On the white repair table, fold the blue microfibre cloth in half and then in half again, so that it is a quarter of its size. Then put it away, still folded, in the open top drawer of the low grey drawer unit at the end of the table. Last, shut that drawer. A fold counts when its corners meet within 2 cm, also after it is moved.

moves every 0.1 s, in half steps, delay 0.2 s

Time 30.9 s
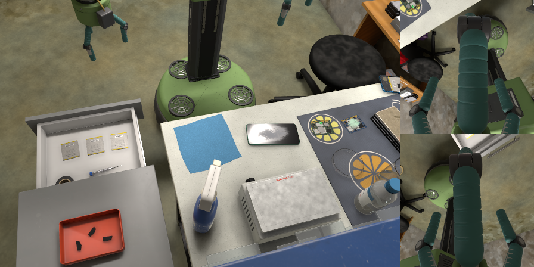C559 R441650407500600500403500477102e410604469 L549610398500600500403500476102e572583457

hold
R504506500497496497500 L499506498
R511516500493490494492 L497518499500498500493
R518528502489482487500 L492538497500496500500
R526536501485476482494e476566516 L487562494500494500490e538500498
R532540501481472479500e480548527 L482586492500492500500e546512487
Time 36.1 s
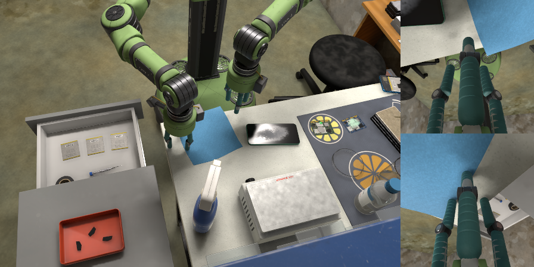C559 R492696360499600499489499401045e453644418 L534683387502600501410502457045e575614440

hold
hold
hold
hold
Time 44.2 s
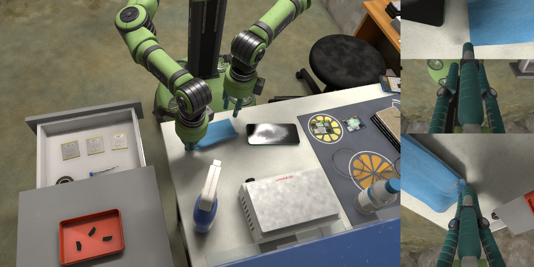C559 R500695356498600499514499401003e462642415 L531686384499600498426498433031e575618440

R430500501500542500500 L471492485471492526500
R430500503500542500500e454496515 L470490484471492526495
R439502504500536500500e462496512 L468490484472492528500
R455500500500526500512e475492507 L468490484472492528495
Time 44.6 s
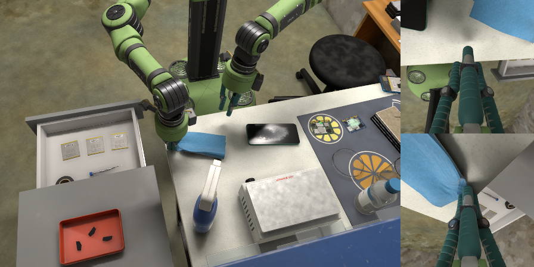C559 R486695356499600499485499401003e453643418 L526683381484596479432474432021e584613440

R473500497500514500500e490498502 L470490484471492526500
R485496493501506502528 L472490483471492526500
R490496491 L473490485471490526500
R492492490500500500536 L471490485473492525490e504488505
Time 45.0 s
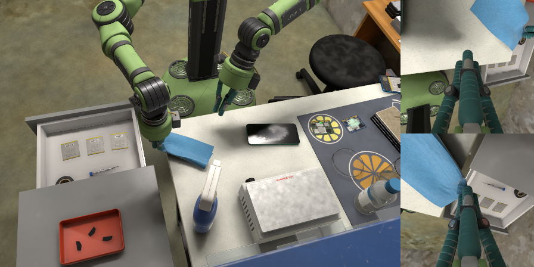C559 R477695357499600500467499405003e448642420 L520681378470587462442451435010e590611442

R485486493 L472492489475492524500e510510498
R476478498499500498535 L475492490478494521500e521534492
R475478503500500496500 L485494493484496515500
R482484509503498490507
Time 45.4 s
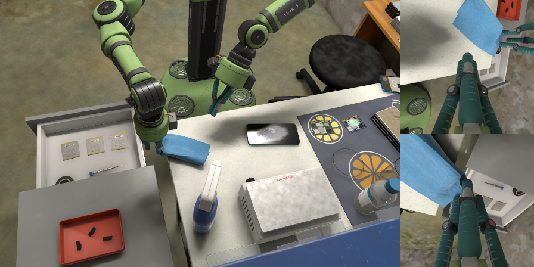C559 R475694355498600500467499406023e448642420 L516680376460575447453434441002e591609442

R492492512505498479500
R499498513508498469506
R503502514509498462500
R508504516510496460507
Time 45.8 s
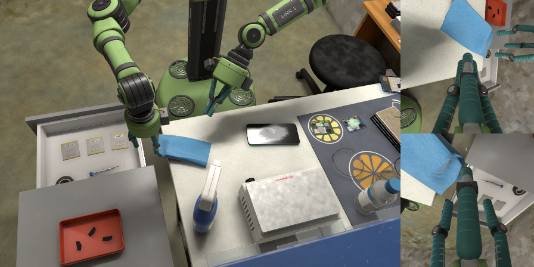C559 R471690356505600501467503406055e445641421 L513679375456567440460426447002e593613441

R509504518510496460500
R511502517508496459507
R508502516508498460500
R508502516508498460506
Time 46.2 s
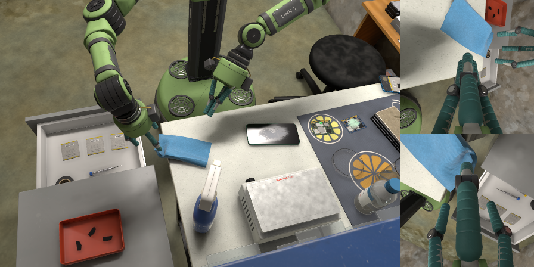C559 R472691359529596507471516405069e441643423 L513679375456567440460426446002e594613441

R508504516509498462500
R508504516508498465500
R506502511506498476500
hold
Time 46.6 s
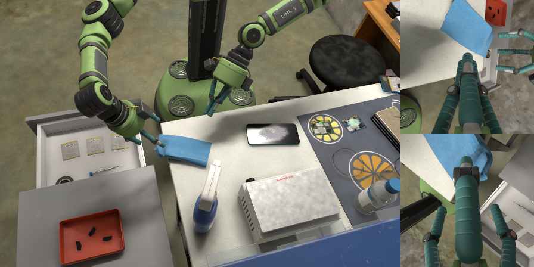C559 R474691362551585512478527406083e439647425 L513679375456567440460426446002e594613441

hold
hold
hold
R505494502497500510497
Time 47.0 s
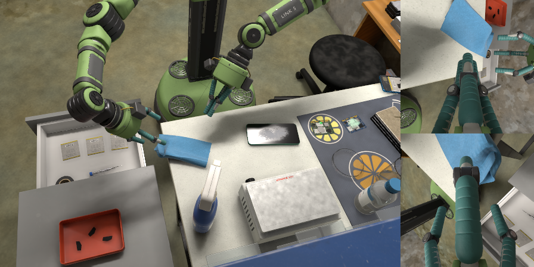C559 R474691364560579515482531407083e440648425 L513679375456567440460426446002e593613441

R510486505494500519493
R515478507492500529500
R521476509491500533497
R528482511490498536500e493476498
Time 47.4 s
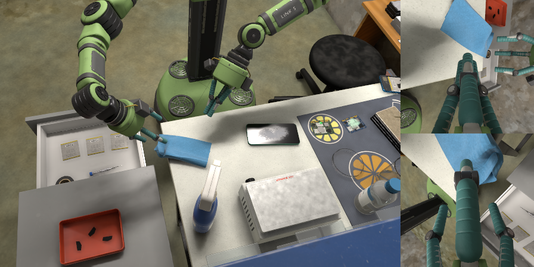C559 R476690364554583513480528406076e438648426 L513679375456567440460426446002e593613441

R537490514490494536500
R548502518492490535500
R557510519492490535495
R562516521493488537500
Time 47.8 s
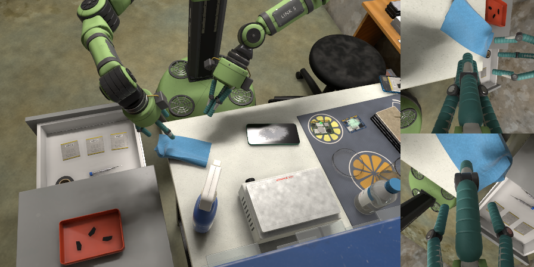C559 R481687366534594509477517404073e437644426 L513679375456567440460426446002e593613441

R559518520491488538500
R552518519491488533500
R542520514493492526500
R527524509497494516500
